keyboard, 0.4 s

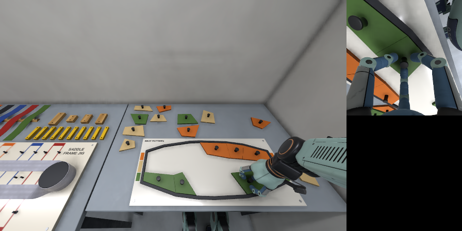R 320 531 139, -3 100 4, -90 -1 -43, 30, tips 0 -23 147, 20 11 146, -20 11 146. Base. Head 0 46. Camera 562, 0 72 70, 100 0 0

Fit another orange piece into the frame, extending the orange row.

> d1 r17 w1 index -1 -1 0 middle 1 -1 0
